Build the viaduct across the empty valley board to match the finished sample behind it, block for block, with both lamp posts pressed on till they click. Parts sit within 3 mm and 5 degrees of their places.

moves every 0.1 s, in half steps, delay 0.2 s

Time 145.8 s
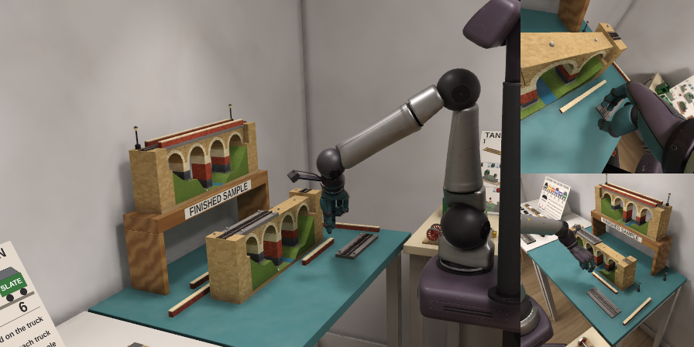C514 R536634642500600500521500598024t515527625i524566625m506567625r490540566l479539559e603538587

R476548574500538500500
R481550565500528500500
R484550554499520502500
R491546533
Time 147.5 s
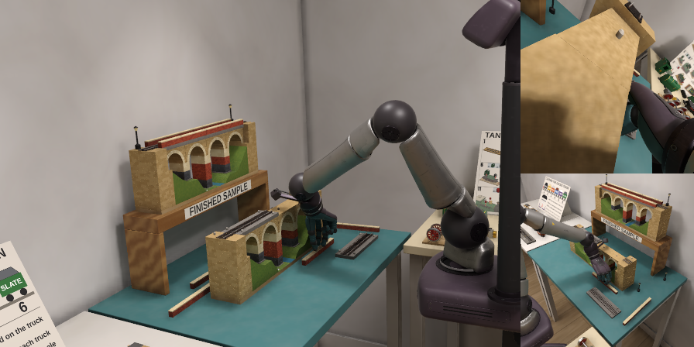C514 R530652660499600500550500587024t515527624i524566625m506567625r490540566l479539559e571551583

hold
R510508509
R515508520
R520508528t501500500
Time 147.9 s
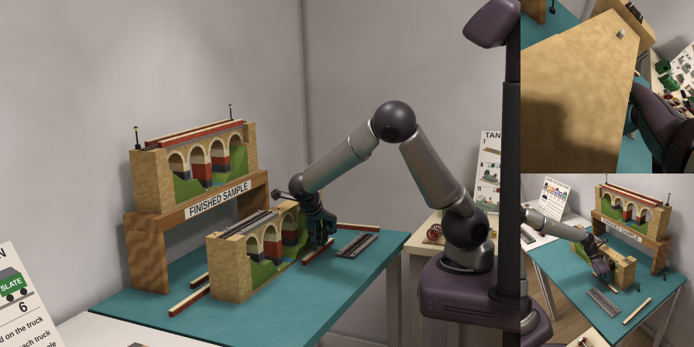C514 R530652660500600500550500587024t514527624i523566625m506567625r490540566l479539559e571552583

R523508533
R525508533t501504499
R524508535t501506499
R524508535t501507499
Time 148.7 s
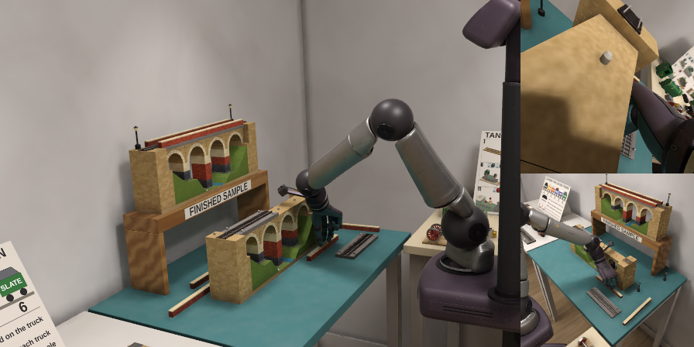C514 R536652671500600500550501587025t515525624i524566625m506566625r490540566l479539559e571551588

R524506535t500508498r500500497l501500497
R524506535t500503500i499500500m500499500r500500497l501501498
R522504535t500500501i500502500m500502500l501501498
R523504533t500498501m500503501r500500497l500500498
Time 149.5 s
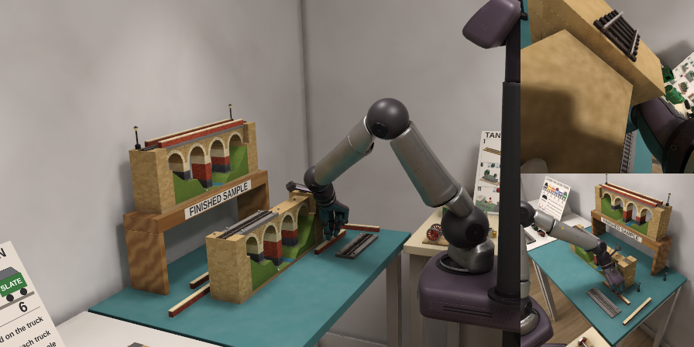C514 R542652682500600500550500587021t515529624i523564625m506565625r490541560l479540554e570551594

Rr500500502l500500502
Rt500502500r500500502
Rt500503500l500500502
Rt500504500r500500502l500500502
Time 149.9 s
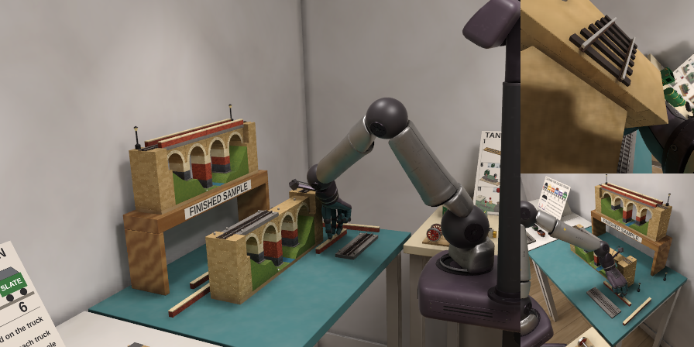C514 R544652685500600500550500587027t515524625i523566626m506566625r490540564l479539558e569551596

hold
Rt500504499
Rt500505499
hold
Rt500505499
R502492501
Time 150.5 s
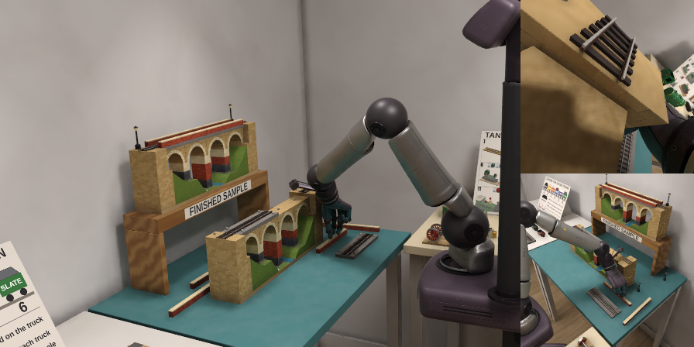C514 R544652685500600500550500587025t515526625i523566626m506566625r490540566l478539559e569551596

R502474501501498498500t500500499i500505500m500505500
R515460505500486500500t500484500i500517500m500517500
R534458507500472500500t500475501i500523500m500523500
R547470511502462501500
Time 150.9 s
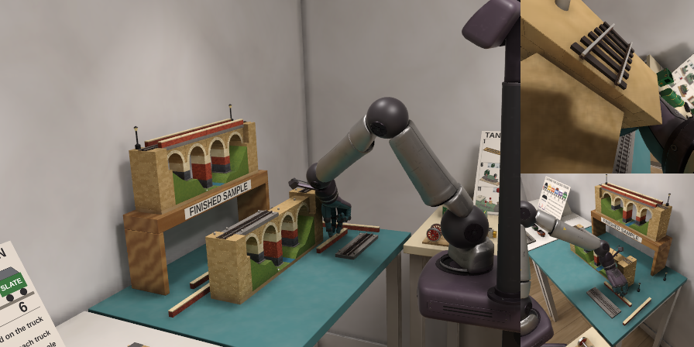C514 R544649685500600500548500588033t515524624i523572626m506572625r490540566l478539559e572550595

R547484511502456501500t500489500
R542494512502452501500
R542498512500452500500
R542498512500452500500
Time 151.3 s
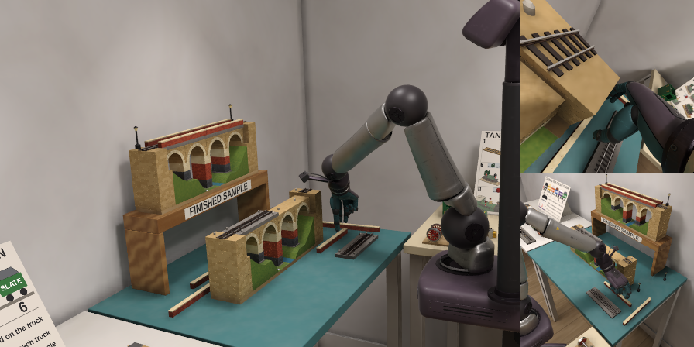C514 R551645687500600500525500597071t515504625i523590626m506590625r490540566l478539559e584543596

R543498510502454501500
R543498510501452503500
R542498506501452503500
R542498499499452502500
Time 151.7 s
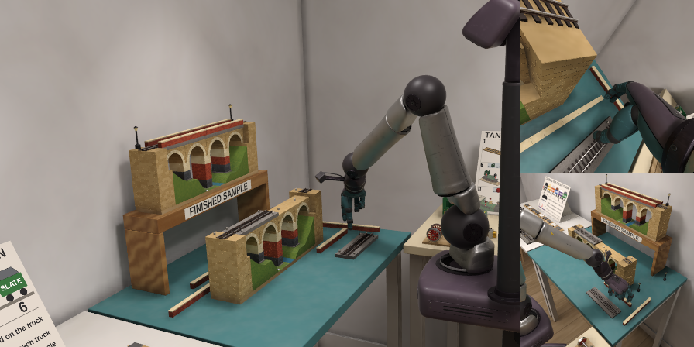C514 R558645689500600501497499600071t515504625i523590626m506590625r490540566l478539559e596539600

R541498490500454500500
R532498479500454500500
R519498468502452501500
R504498461501452503500
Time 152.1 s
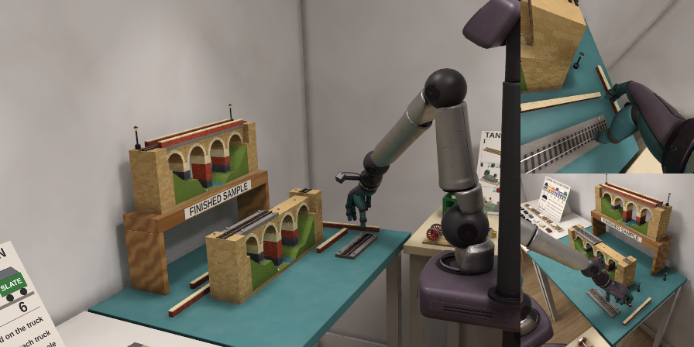C514 R565645687499600500469500595071t515504625i523590626m506590625r490540566l478539559e610536603

R496498461500452500500
R490498461500454500500
R485498461500452500500
R485498461499452502500
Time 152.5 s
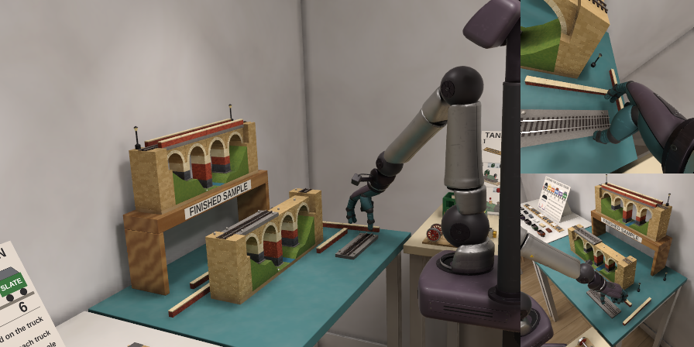C514 R565645681499600500444499583071t515504625i523590626m506590625r490540566l478539559e617536602

R485500461499452502500
R482504458501452503500
R481510454501456503500
R485522461499468502500
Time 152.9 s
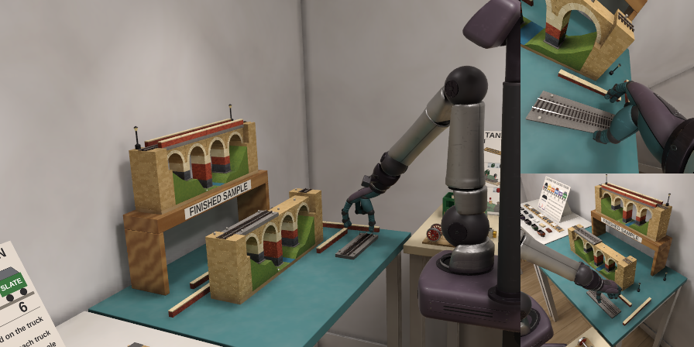C514 R562645674498600500423499564071t515504625i523590626m506590625r490540566l478539559e618536601

R493530477500482500500
R499528491500492500500
R501516498
hold
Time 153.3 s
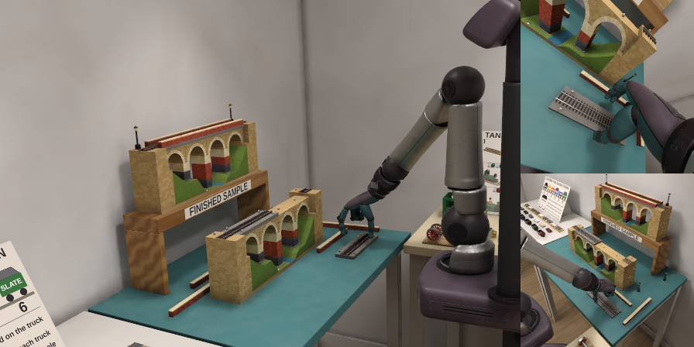C514 R560649669498600500415498552071t515504625i523590626m506590625r490540566l478539559e616536603

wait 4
R500500500
hold
hold
R500500500
hold
hold
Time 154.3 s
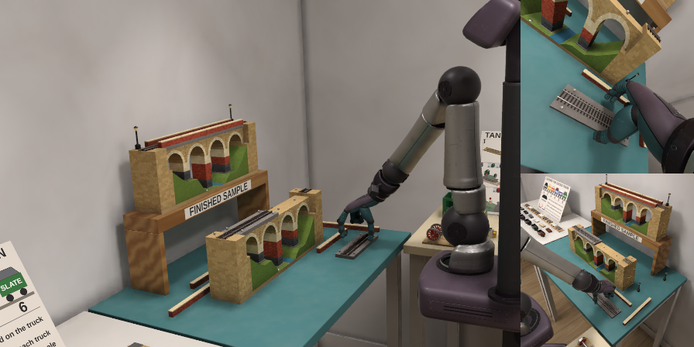C514 R560650669498600500415498552071t515504625i523590626m506590625r490540566l478539559e615536603

R500508500
R500518500
R501528498
R503530499t500505500i500496500m500495500
R503526499
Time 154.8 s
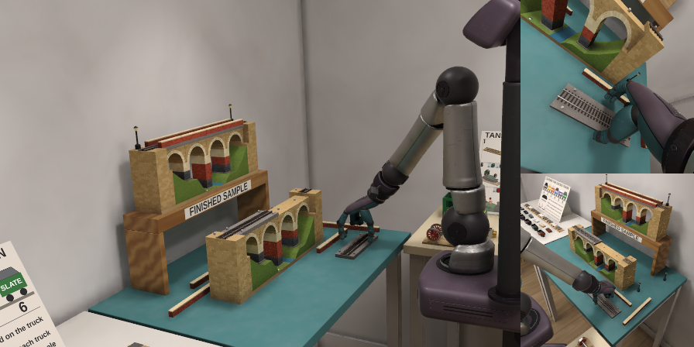C514 R560652669498600500415498552071t515504625i523590626m506590625r490540566l478539559e613536605

R502520501i500496500m500495500
Rt500504500i500496500m500495500
Rt500504500i500496500m500495500
Ri500496500m500495500
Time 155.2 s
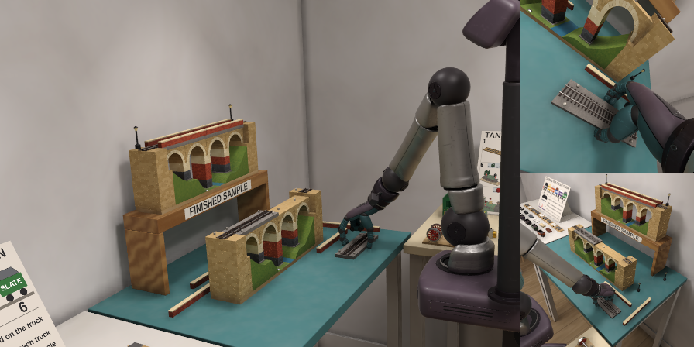C514 R560656669498600500415498552062t515508624i523585626m506584625r490540566l478539559e610537608

R502504501500500500500t500505500i500495500m500495500
Ri500495500m501500500
Rt500501500i500495500m500501500
Rt500505500i500498500m500498500
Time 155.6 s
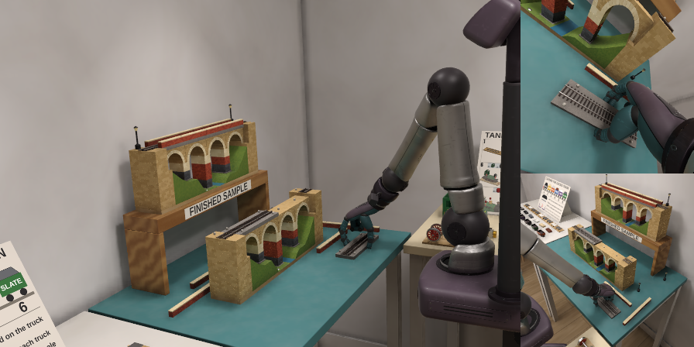C514 R560656669498600499415499552056t516508624i523580626m506580625r490540566l478539559e610537608

Rt500515499i500494499m500493499r500500498l501500498
Rt501525497i499490499m500488498r500500497
Rt501529496i499488498m500488497r500500497l501500497
R500502500t501530495i499488498m499488497r500500497
Ri499487498m499488497r500500497l501500498
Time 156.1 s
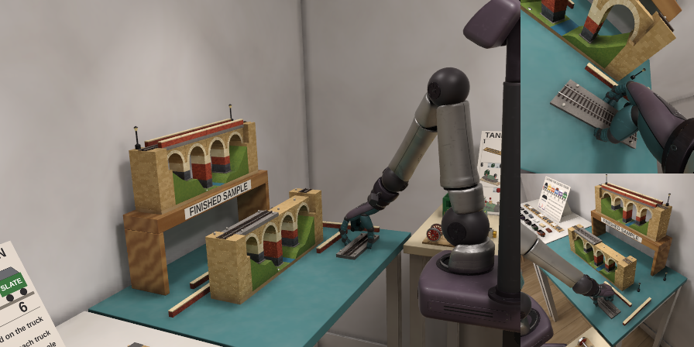C514 R560656669498600499415499552053t516509624i523577625m507577625r490540563l479539557e610537608

Rr500500497l500500498
R500500500i499488498r500500497l500500498
R500486500
R498468499r500501497l500501498
R496438501
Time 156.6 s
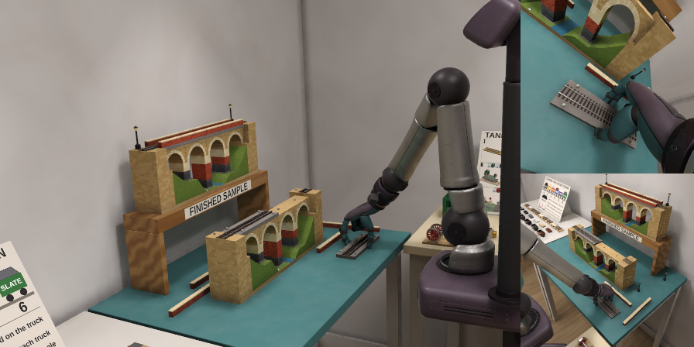C514 R560656669499600499415499552053t515510624i523577625m506577625r490540560l479539554e610537608

R492416499
R484396499i499487498m500487497r499501499l500501499
R474384496
R460378495500500500500
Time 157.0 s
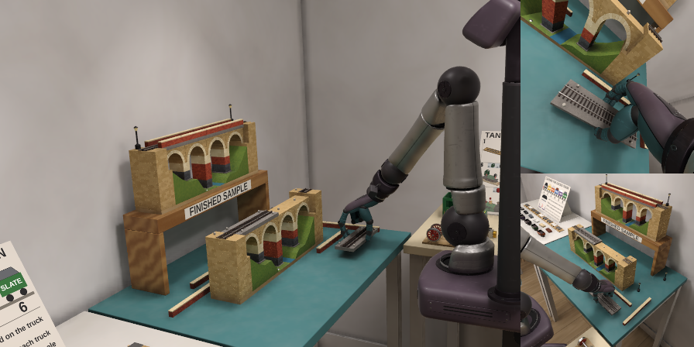C514 R559646669498600499414498552052t515510624i523577625m506577625r490541557l479540552e619536600

R446378493t502529495r500501499l500501499
R432384490
R422390489500498500500
R410400487
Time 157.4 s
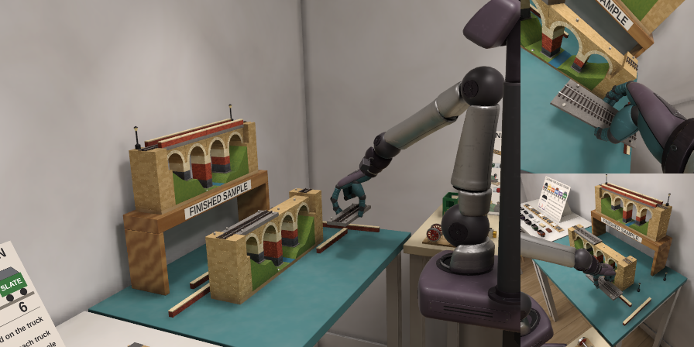C514 R553628668498600500414498552052t515510624i524577625m506578625r490542557l478541552e627536594

R399410486
R387432484
R382452482
R382480482
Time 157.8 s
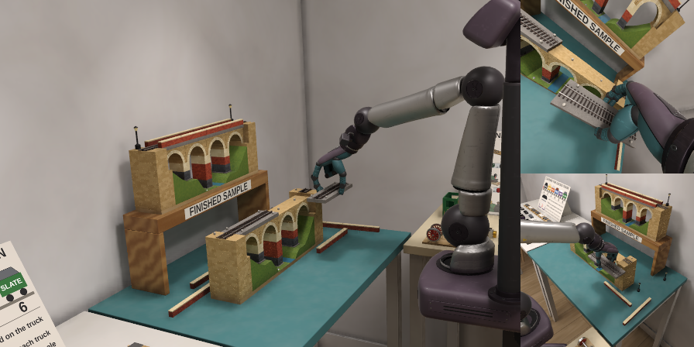C514 R536608666498600500414498551052t515510624i524577625m506578625r490542556l478542551e624536597

R390502483
R408520486
R428528489
R456532494
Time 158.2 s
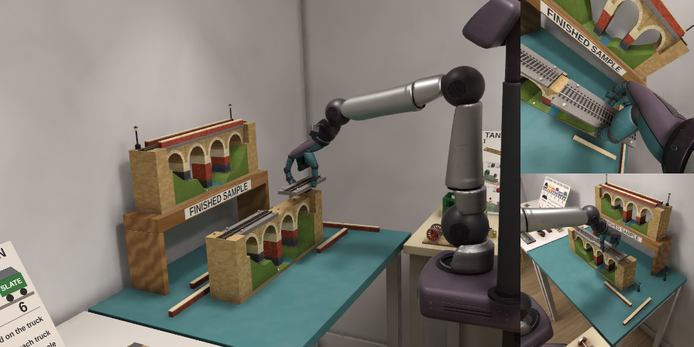C514 R518605663498600500414499551052t515510624i524577625m506578625r490542556l478542551e615536602

R480534498
R496524499
hold
hold
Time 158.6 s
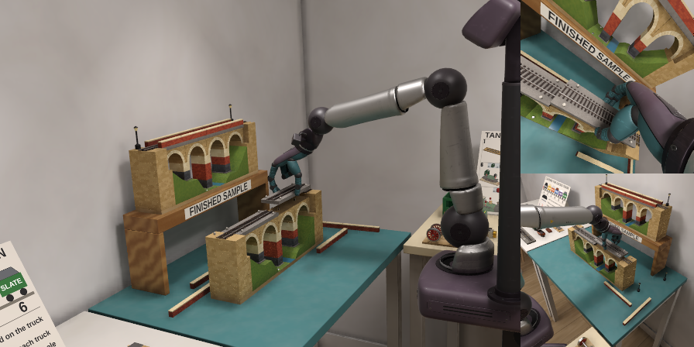C514 R508611662498600500414499551052t515510624i524577625m506578625r490542556l478542551e607537607

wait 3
R504498501t503529495r500501500
hold
hold
R504500501
R502504501501500498500
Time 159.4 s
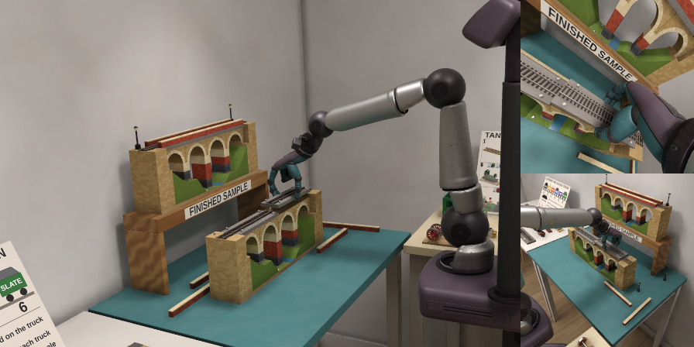C514 R508612662498600500414498551052t516510624i524577625m506578625r490543556l478542551e607537607

R502510501503500499500
R500512500
R502512501
R502512501500500500500
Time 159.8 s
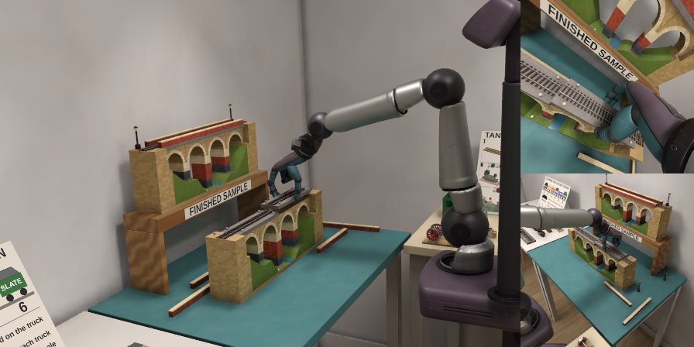C514 R508614662499600501414498551052t516510624i524577625m506578625r490543556l478542551e607537607

R502512501
R503512499
R503512499
hold
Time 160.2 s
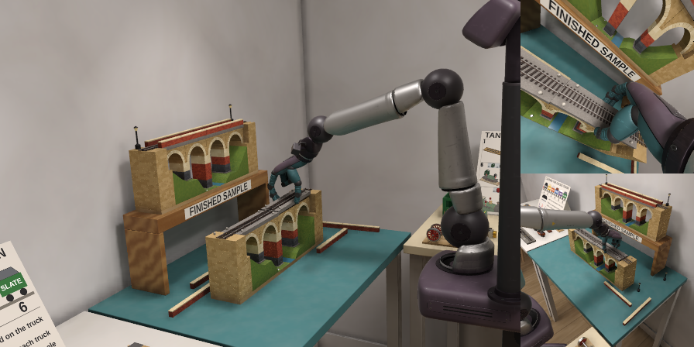C514 R507616662499600501414498551052t516510624i524578625m506578625r490543556l478542551e606537607

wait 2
Rt501519498i499491499m500491498
R504498501t500504500i500498500m500498500
Rt500498500i500501500m500501500
Rt500497500i500503500m500503500
Rt500494500i500508500m500508500r500500501l500500501
R503494499t499493500i500510500m500511500r500499502l501498503
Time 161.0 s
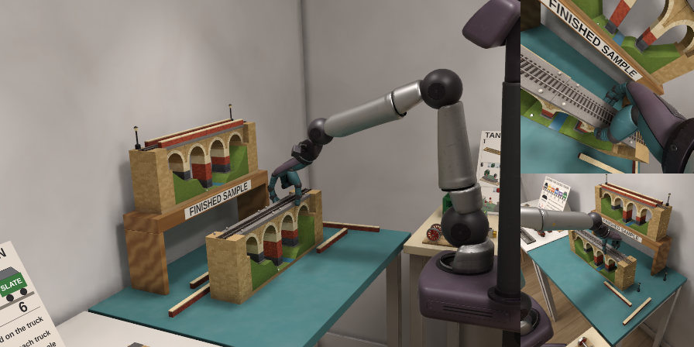C514 R508617662499600501414499551056t516508624i524579626m507579626r490543556l478542551e606537607

R500476500t499498500i500507500m500507500r500498506l501497504
R504460499t499508500i500494500m500492500r500498509l501498507
R532456500t500513500i500489500m500488500
R565468500t500512500i500490500m500488500l500500504
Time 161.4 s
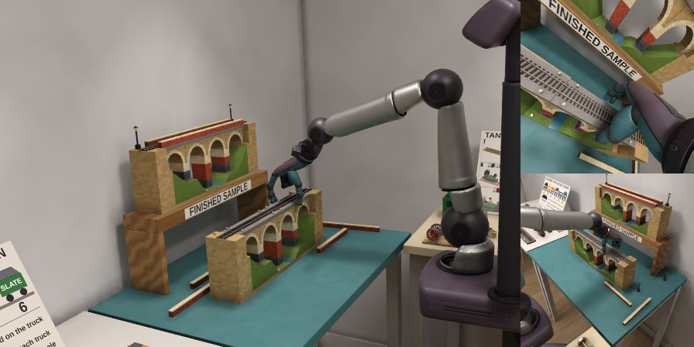C514 R507615662499600501414499551070t515503624i524588626m507589626r490541560l479539555e606537607

R598488503t500511500i500488500m500487500
R613506503500502500500t500510500i500488500m500494500
R620520506t500510500i500493500m500494500
R623528511500502500500t500501499i500497499m500497499
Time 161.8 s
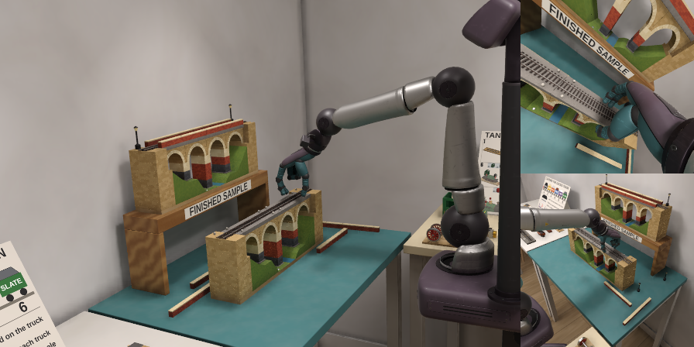C514 R518611662498600501414498551039t515518625i524573626m507571626r490541566l479539560e617536601

R623534528500502500500t500508498i499494498m499492498r500500498l500500498
R617542549t500502499i500497499m500498499r500499500l501500500
R599548577500504500500t501511498i499494499m500496498r500500498l501500499
R575554598t500499501i501503501m500502501r500500501l500500501
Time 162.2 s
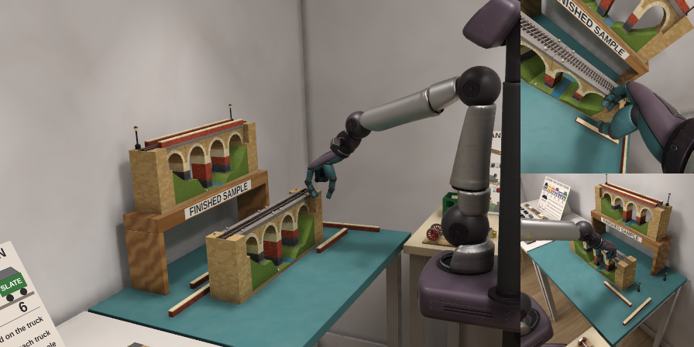C514 R539616665498600501415498552024t515526623i523565624m506565624r490540565l478539559e626536595

R546570604498502499500t500502500i500500501m500499500r500501500
R521588597t499496502i501504501m500503502r500500501l500500501
R500600571499500497500m500502501
R486602548i500502500
